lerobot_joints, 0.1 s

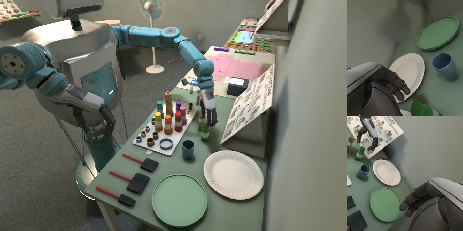R joints 134 77 -102 114 96 -71 16, 485 -333 1074, 0 0 -100, 92 38 0, 41, tips 15 19 124, 21 75 126, 4 75 125. L joints 101 16 -104 56 106 -42 -12, 675 64 885, 0 0 -100, -68 73 0, 44, tips 15 -17 124, 21 -77 125, 4 -77 126. Torso joints 238. Base. Camera 854 -592 1419, -37 71 -61, 89 45 -1
{"right_j1.pos": 134.4, "right_j2.pos": 77.0, "right_j3.pos": -101.6, "right_j4.pos": 113.6, "right_j5.pos": 95.8, "right_j6.pos": -70.9, "right_j7.pos": 15.7, "right_grip.pos": 42, "right_thumb_x.pos": 15.0, "right_thumb_y.pos": 18.9, "right_thumb_z.pos": 124.4, "right_index_x.pos": 21.1, "right_index_y.pos": 74.7, "right_index_z.pos": 125.8, "right_middle_x.pos": 4.5, "right_middle_y.pos": 74.5, "right_middle_z.pos": 125.3, "left_j1.pos": 101.4, "left_j2.pos": 16.4, "left_j3.pos": -104.4, "left_j4.pos": 56.2, "left_j5.pos": 105.5, "left_j6.pos": -42.2, "left_j7.pos": -11.6, "left_grip.pos": 46, "left_thumb_x.pos": 15.0, "left_thumb_y.pos": -17.2, "left_thumb_z.pos": 124.4, "left_index_x.pos": 21.4, "left_index_y.pos": -76.5, "left_index_z.pos": 125.3, "left_middle_x.pos": 3.5, "left_middle_y.pos": -76.7, "left_middle_z.pos": 125.6, "t1.pos": 237.9, "forward.pos": 0.0, "left.pos": 0.0, "turn_left.pos": 0.0}

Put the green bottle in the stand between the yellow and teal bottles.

{"right_j1.pos": 134.5, "right_j2.pos": 77.0, "right_j3.pos": -101.5, "right_j4.pos": 113.6, "right_j5.pos": 95.8, "right_j6.pos": -70.9, "right_j7.pos": 15.7, "right_grip.pos": 43, "right_thumb_x.pos": 15.1, "right_thumb_y.pos": 19.0, "right_thumb_z.pos": 124.4, "right_index_x.pos": 21.1, "right_index_y.pos": 74.7, "right_index_z.pos": 125.8, "right_middle_x.pos": 4.5, "right_middle_y.pos": 74.4, "right_middle_z.pos": 125.2, "left_j1.pos": 101.9, "left_j2.pos": 16.1, "left_j3.pos": -106.3, "left_j4.pos": 56.1, "left_j5.pos": 107.2, "left_j6.pos": -41.1, "left_j7.pos": -12.1, "left_grip.pos": 39, "left_thumb_x.pos": 15.0, "left_thumb_y.pos": -21.2, "left_thumb_z.pos": 124.4, "left_index_x.pos": 21.4, "left_index_y.pos": -72.5, "left_index_z.pos": 125.3, "left_middle_x.pos": 4.5, "left_middle_y.pos": -72.2, "left_middle_z.pos": 125.6, "t1.pos": 237.7, "forward.pos": 0.3, "left.pos": 0.0, "turn_left.pos": 0.0}
